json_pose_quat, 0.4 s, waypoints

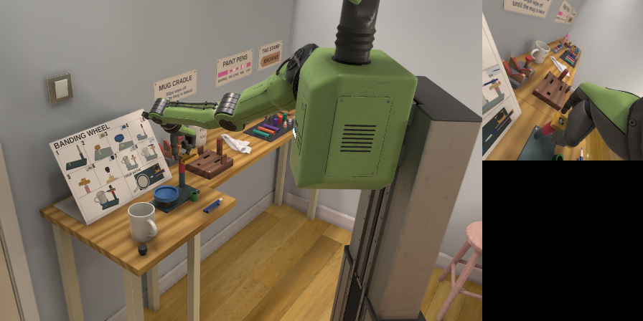R 390 -657 147, -1 3 -100, -65 -76 -2, 25, tips 15 19 124, 15 74 126, 7 43 71, -10 41 62. Base. Camera 303 774 892, -8 -88 -47, -100 6 5
{"arm": {"position": [0.390, -0.657, 0.147], "rotation": [0.011, -0.939, 0.344, 0.008], "gripper": 0.025, "thumb": [0.015, 0.019, 0.124], "index": [0.015, 0.074, 0.126], "middle": [0.007, 0.043, 0.071], "ring": [-0.010, 0.041, 0.062]}, "base": [0.000, 0.000, 0.000]}

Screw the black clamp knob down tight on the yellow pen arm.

{"arm": {"position": [0.394, -0.650, 0.180], "thumb": [0.015, 0.018, 0.124], "index": [0.015, 0.075, 0.126], "middle": [0.007, 0.043, 0.073], "ring": [-0.010, 0.041, 0.066]}}
